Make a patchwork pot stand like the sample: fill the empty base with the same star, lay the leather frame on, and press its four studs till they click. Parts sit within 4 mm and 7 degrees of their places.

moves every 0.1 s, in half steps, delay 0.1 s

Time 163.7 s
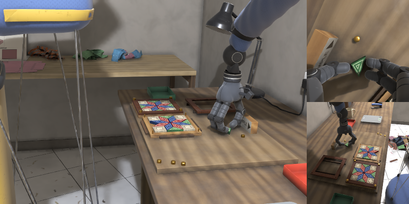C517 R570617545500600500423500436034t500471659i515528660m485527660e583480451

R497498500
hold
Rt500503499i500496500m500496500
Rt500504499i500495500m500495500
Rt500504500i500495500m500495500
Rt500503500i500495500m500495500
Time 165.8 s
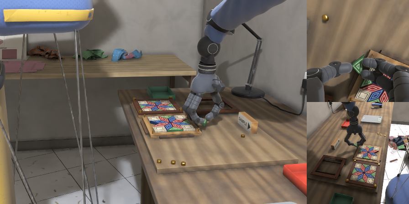C517 R545610547500600500412500453021t500476659i515520661m485519660e582483454

R377494511500526500500e493496572
R384496509499526501500e488510567
R397498508499522501500e485516561
R415500506499518501500e491494564
R443500503499512501500e495486548
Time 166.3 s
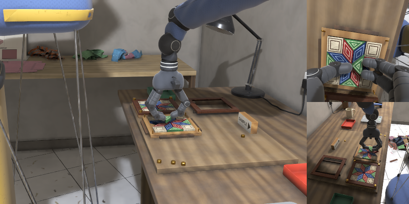C517 R514609550500600500403501475021t500476659i515520661m485519660e578487472

R470502502499506501500
R484500502
R490500501500502500500
R493500501
R493498501
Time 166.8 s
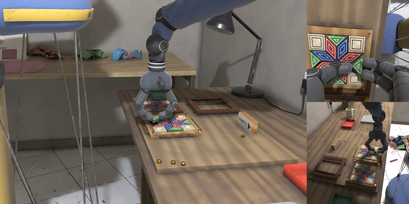C517 R505610550500600500402500482021t500476659i515520661m485519660e577486480

hold
hold
hold
R499510501499496501500
R497518503497492503500
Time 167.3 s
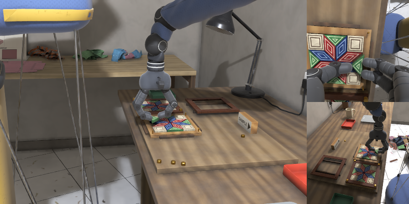C517 R505610550500600500402500481021t500476659i515520661m485519660e577486480

R499516501
R500510500
R500506500
R499502501
R499500501
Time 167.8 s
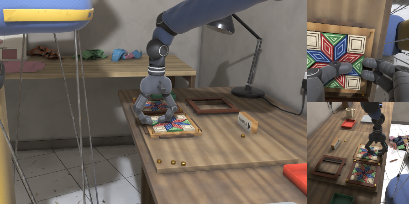C517 R505614550499600499402498478021t500476659i515520661m485519660e576488480

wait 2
Rt500504498i500496498m500497498
Rt500501499i500499499m500499499
Rt500499500i500501500m500501500
Rt500498500i500503500m500502500
Rt500496500i500504500m500504500
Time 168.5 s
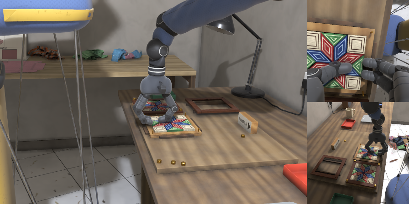C517 R505614550499600499402498478021t500476659i515520660m485519660e576488480

Rt500499500m500505500
Rm500503500
hold
R499496501t500501500
R509482511
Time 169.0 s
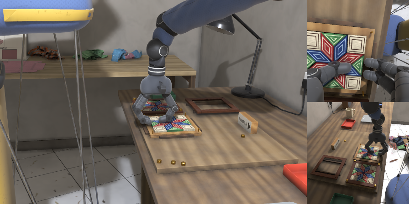C517 R505614550499600499402498478027t500474659i515524660m485524660e576488480

R523466525
R547464552
R571472576499502499500e506462525
R584478588e503464531
R587482591501502499500e500470531
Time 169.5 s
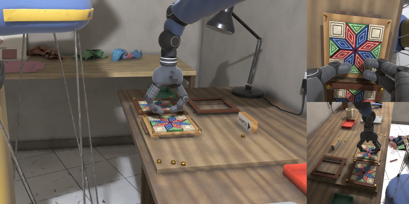C517 R518607563499600498402499479027t500474659i515524660m485524660e578481484

R587484591e497474534
R588486590e495478537
R586488590501502499500e490482541
R586490590e486486545
R586490590503502497500e483486551
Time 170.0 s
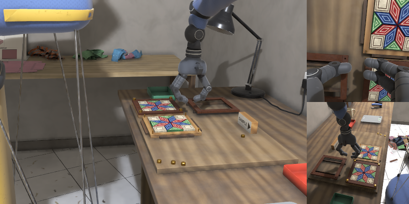C517 R543604588499600498402498480027t500474659i515524660m485524660e576474495

R586492587
R574496576
R558498563
R536498541503502497500
R520498522
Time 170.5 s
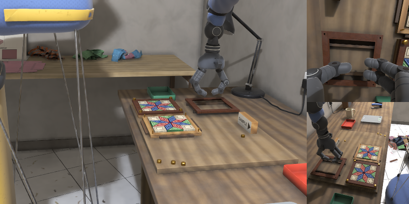C517 R563603608499600499402499481027t500474659i515524660m485524660e570472510

R509500511
R503500506
R500500503
R501500501
hold
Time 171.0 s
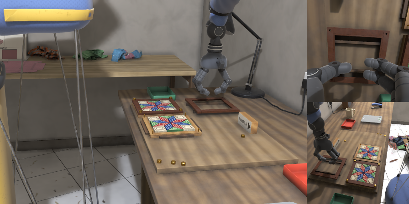C517 R565603610500600500402500482027t500474659i515524660m485524660e569472512

hold
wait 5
Rt500496503i500504503m500504503
Rt500475512i500525512m500525512
Rt500440511i500559513m500559513
Rt500421496i500569504m500569504
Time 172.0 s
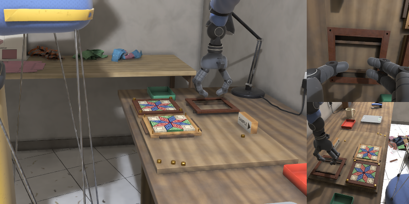C517 R566604610500600500402500482058t500459668i515539670m485539670e569472512

Rt500435485i500560491m500561491
Rt500464485i500536487m500536487
Ri500522489m500522489
Ri500511493
hold
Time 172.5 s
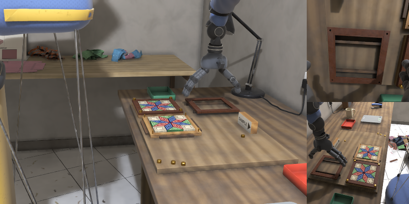C517 R566604610500600500402500482152t500381657i515615662m485616662e569472512

R499510499t500506505i500495502m500495502
R500530497t500506505i500494503
R500542497t500505505i500494504
R499538499t500504504i500495504m500496503
R499526501t500504504m500495503
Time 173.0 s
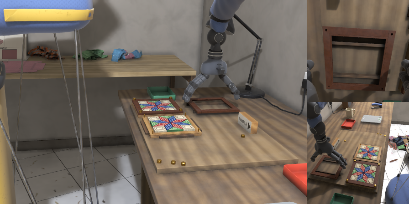C517 R566611610500600500402500482152t500387662i515611664m485612663e568476513

R497520500t500502501m500498501
R497512500t500506504i500495503m500495503
R497504500t500501501i500499500m500499501
hold
Rt500499499i500502499
hold
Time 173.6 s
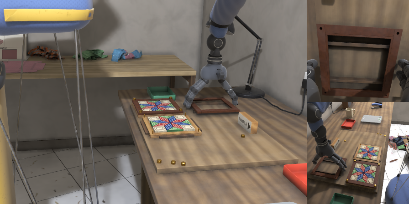C517 R566615610500600500402500482152t500391666i515607667m485608667e566479513

Rt500506504i500496503m500495504
Rt500504503i500495504
Rt500504503i500495504m500495504
Rt500503503i500495504m500495504
Rt500503503i500494504m500494504
Rt500505503i500494504m500493504
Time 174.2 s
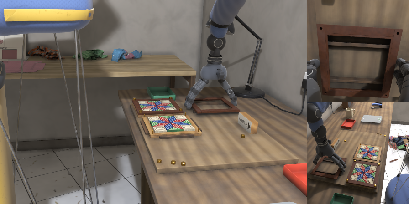C517 R566615610500600500402500482152t500396669i515602671m485602671e566479513

Rt500503502i500498501m500497501
Rt500508504i500495502m500495502
Rt500513506i500491504m500491504
Rt500516507i500488505m500488505
Rm500488505
hold
R494488497m500488505
R490468490
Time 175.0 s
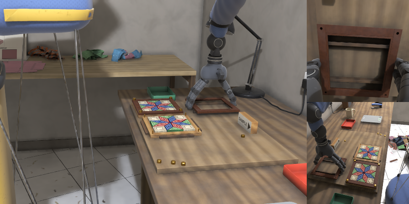C517 R566615610500600500402500482152t500399671i515599673m485599673e567479513

R477458472
R454464444e529480453
R436476426e531488440
R431484419e528498438
R431490419
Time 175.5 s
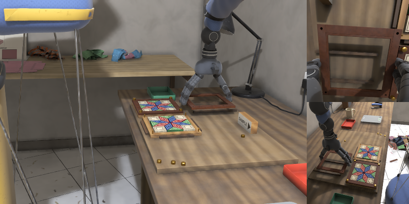C517 R557607599501600501402501482152t500399672i515599673m485599673e573474502

R431494419
R431498419
R431500419
R431500419e511508455
R431502419
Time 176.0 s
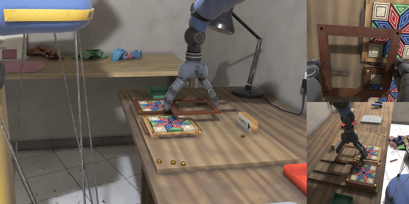C517 R539606576501600501402501482152t500399672i515599673m485599673e579476486

R433504423
R436506426
R449508438
R469508463
R483506483
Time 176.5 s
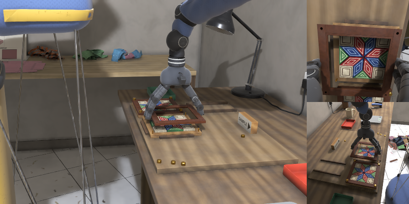C517 R522607556500600501402501482152t500399672i515599673m485599673e580480475

R490504493
R493500496
R494498497
hold
hold
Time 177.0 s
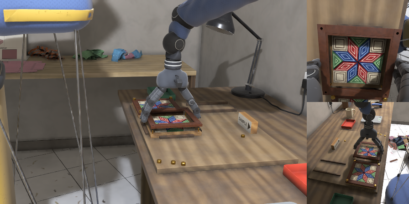C517 R519609553500600500402500482152t500399672i515599673m485599673e580482474

hold
R499506501
R499512501
R496510501t500514506i500488505m500487506
R496506501499500499500
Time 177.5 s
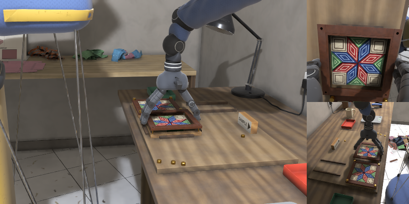C517 R519611553500600500402500482152t500399672i515599673m485599673e579483473

R499508501
R499510501
R497510500e500502497
R497508500
R499504501
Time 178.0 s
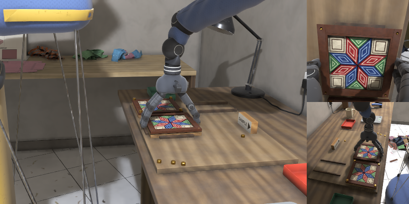C517 R519614553500600500402500482152t500399671i515598673m485599674e579484475

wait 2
Rt500507504i500494503m500494503
Rt500501500i500500501m500500501
Rt500499499i500502499m500501499
Rt500497498i500502498m500502498
Rt500496497i500503497m500503497
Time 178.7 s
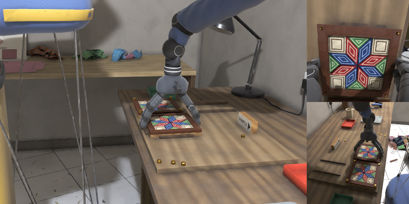C517 R519614553500600500402500482152t500398670i515600673m485601673e579484474

Rt500492494i500508494m500509493
Ri500509493m500510492
Ri500506495m500506495
hold
hold
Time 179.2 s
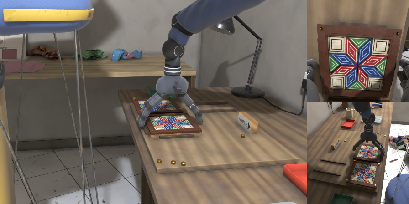C517 R519614553500600500402500482152t500390664i515609666m485610665e579485475

R497480500
R497448500
R499434501
R499446501
R499466501
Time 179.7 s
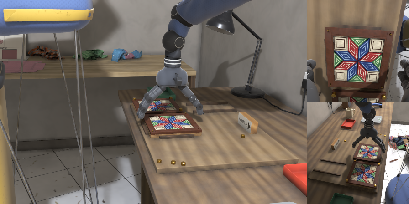C517 R519605553500600500402500482152t500389664i515610665m485610665e580479474

R496484501
hold
hold
hold
Rt500501501i500499501m500499501
